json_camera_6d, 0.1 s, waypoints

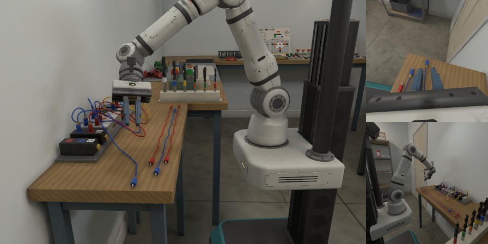R -142 -2 816, 10 90 -43, -96 -2 -27, 18. Base. Camera 411, -2 -94 -33
{"arm": {"position": [-0.142, -0.002, 0.816], "rotation": [0.255, -0.441, -0.861, -0.961, -0.022, -0.274], "gripper": 0.018}, "base": [0.000, 0.000, 0.000]}

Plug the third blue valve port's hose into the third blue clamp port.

{"arm": {"position": [-0.132, 0.068, 0.806], "rotation": [0.125, -0.496, -0.859, -0.987, 0.027, -0.159], "gripper": 0.018}, "base": [0.001, 0.000, 0.000]}
